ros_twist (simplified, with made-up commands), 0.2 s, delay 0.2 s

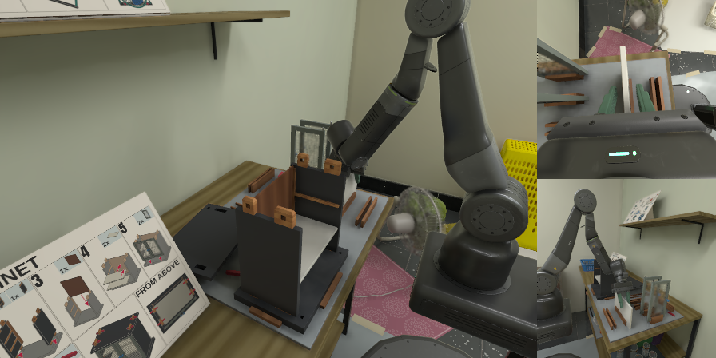R 431 -188 107, -1 -56 -83, -100 1 0, 34. Base. Camera 179 752 614, 46 -75 -48, -86 -51 -2

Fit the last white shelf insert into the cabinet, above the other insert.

twist: {linear: {x: 0.000, y: 0.000, z: 0.000}, angular: {x: 0.00, y: 0.00, z: 0.00}}
gripper: {position: 0.000}
cmd_vel: {linear: {x: 0.000, y: 0.000}, angular: {z: 0.00}}
